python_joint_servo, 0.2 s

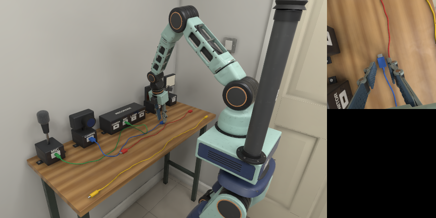R joints -1 45 -12 105 -11 29 92, 505 -143 41, 0 -24 -97, -100 0 0, 31. Torso joints 389. Base. Camera -203 752 622, 56 -72 -42, -77 -63 4
arm.servo_j([-0.015, 0.785, -0.217, 1.840, -0.192, 0.505, 1.605])
arm.gripper.move(0.031)
torso.move(0.389)
base.move(0.000, 0.000, 0.000)

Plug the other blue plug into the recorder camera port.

arm.servo_j([-0.015, 0.807, -0.217, 1.837, -0.191, 0.485, 1.606])
